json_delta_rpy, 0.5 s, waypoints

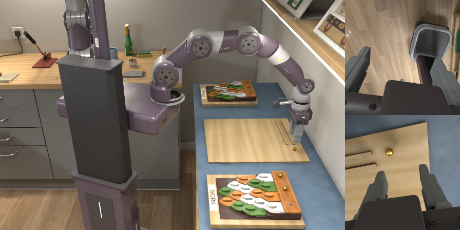R 231 -660 93, -1 1 -100, -93 -36 0, 50. L 365 377 263, 0 0 -100, 0 -100 0, 94. Base. Camera -1066 -698 849, 81 35 -47, 39 -92 -3

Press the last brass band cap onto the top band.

{"right": {"position": {"x": 29.7, "y": 0.2, "z": -35.9}, "rotation": {"roll": 0.0, "pitch": -0.5, "yaw": 0.1}}, "left": {"position": {"x": -0.1, "y": -0.4, "z": 0.1}, "rotation": {"roll": -0.1, "pitch": 0.0, "yaw": 0.0}}, "base": {"forward": 0.1, "left": 0.0, "turn_left": 0.0}}
